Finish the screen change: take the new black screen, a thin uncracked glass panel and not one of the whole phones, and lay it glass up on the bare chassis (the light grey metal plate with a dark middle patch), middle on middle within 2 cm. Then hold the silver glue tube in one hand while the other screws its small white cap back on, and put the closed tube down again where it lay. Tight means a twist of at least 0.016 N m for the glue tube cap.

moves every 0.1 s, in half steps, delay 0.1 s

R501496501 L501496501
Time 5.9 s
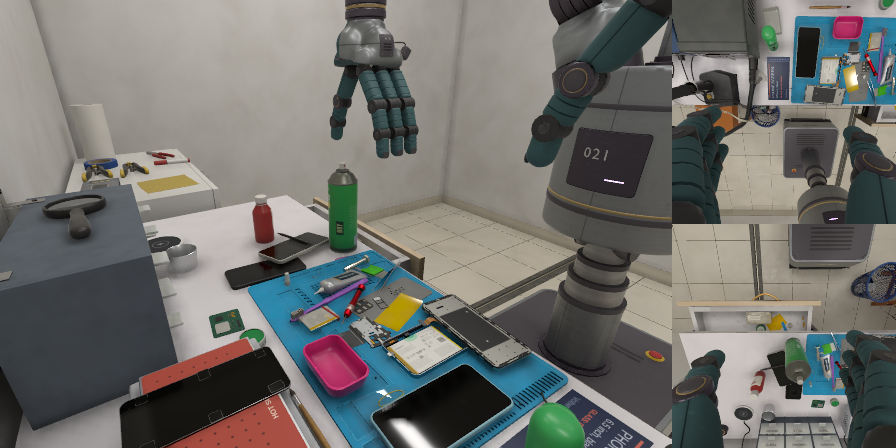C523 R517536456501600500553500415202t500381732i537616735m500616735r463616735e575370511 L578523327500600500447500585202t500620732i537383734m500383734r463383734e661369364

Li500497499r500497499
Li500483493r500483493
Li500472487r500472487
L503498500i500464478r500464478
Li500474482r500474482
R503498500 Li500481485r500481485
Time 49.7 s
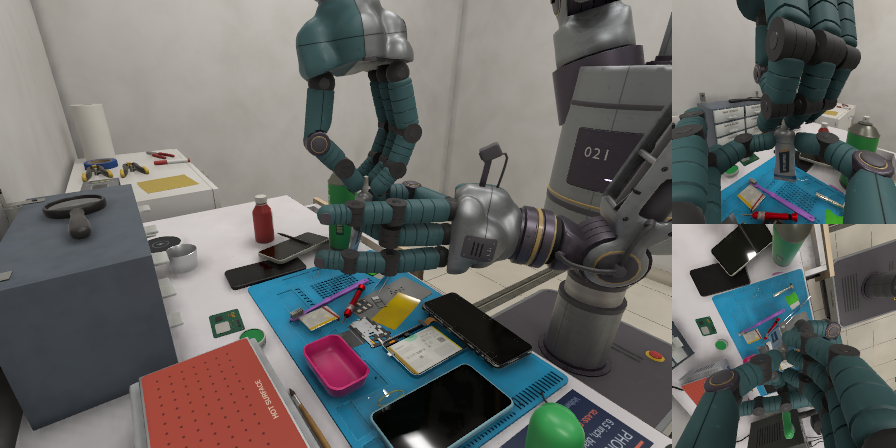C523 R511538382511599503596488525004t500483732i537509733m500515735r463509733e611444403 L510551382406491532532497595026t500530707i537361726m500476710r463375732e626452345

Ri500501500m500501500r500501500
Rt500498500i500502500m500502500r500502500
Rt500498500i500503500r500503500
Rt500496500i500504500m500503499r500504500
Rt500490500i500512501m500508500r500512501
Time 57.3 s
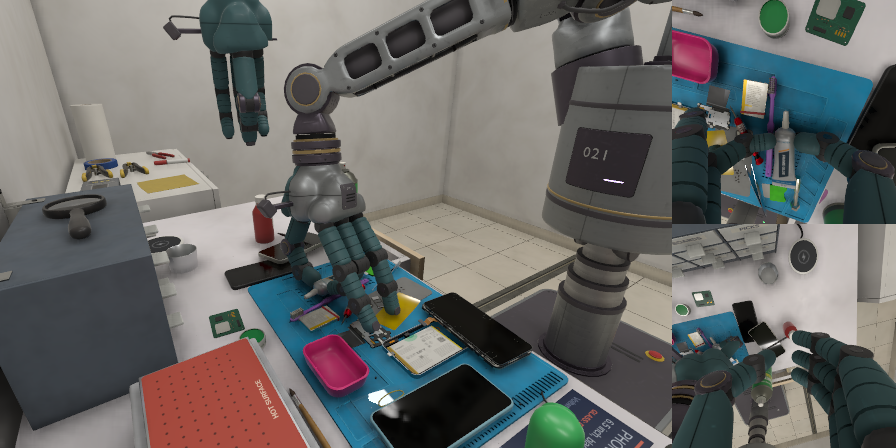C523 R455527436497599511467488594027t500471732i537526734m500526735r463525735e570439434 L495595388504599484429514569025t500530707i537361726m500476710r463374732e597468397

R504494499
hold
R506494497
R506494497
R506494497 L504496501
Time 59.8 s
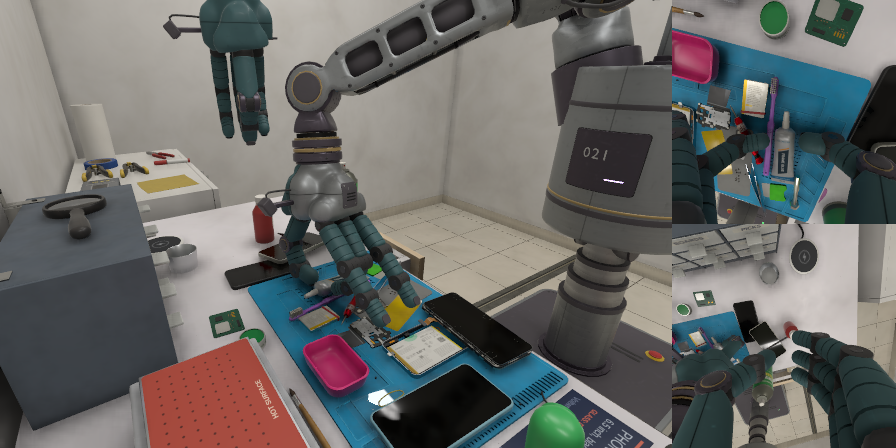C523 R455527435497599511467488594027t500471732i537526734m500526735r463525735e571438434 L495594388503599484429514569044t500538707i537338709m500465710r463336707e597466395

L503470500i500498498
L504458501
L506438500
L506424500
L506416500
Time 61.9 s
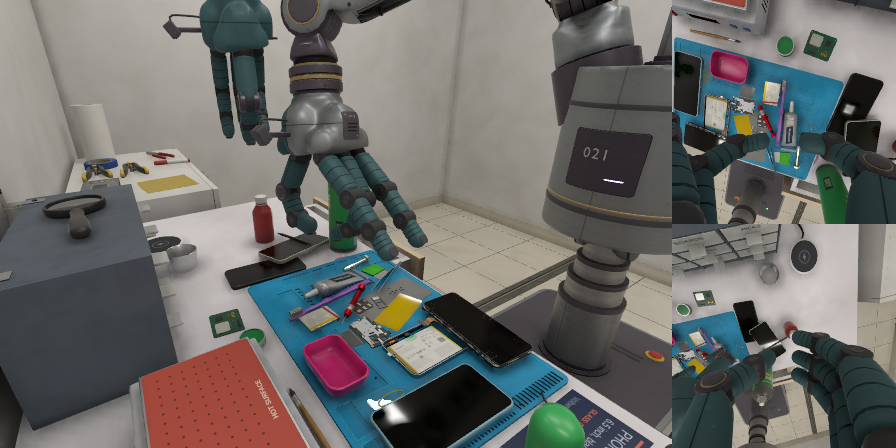C523 R455527435497599511467488594027t500471732i537526734m500526735r463525735e571438434 L496568387503599484429514569044t500538707i537336707m500465710r463336707e599447388

hold
hold
hold
hold
hold
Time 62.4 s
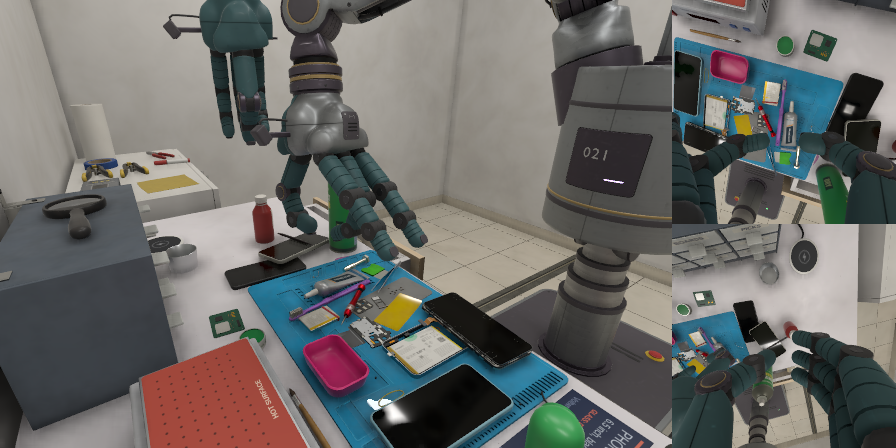C523 R455527435497599511467488594027t500471732i537526734m500526735r463525735e571438434 L496568388503599484429514569044t500538707i537336707m500465710r463336707e599447388

done
